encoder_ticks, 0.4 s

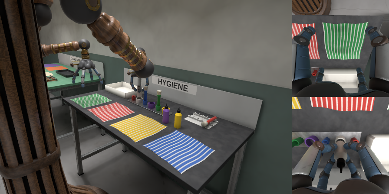R joints -7 52 -53 65 39 -100 10, 707 160 118, 0 0 -100, 71 70 0, 33, tips 0 -27 179, 28 0 180, 0 26 180, -26 0 179. L joints 100 63 -103 132 61 -99 -13, 421 451 168, 0 0 -100, -71 71 0, 195, tips 0 110 179, 110 0 179, 0 -110 179, -110 0 179. Torso joints 463. Base. Camera -212 -835 529, 67 67 -33, 71 -70 2
1966,2636,1451,2791,2492,911,2158,33,0,-27,179,28,0,180,0,26,180,-26,0,179,3190,2762,880,3546,2745,921,1898,195,0,110,179,110,0,179,0,-110,179,-110,0,179,463,0,0,2048

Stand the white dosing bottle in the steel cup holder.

1965,2631,1450,2785,2488,921,2154,19,0,-16,175,13,-1,173,1,12,173,-15,0,174,3191,2762,880,3547,2745,921,1899,195,0,110,179,110,0,179,0,-110,179,-110,0,179,463,0,0,2048
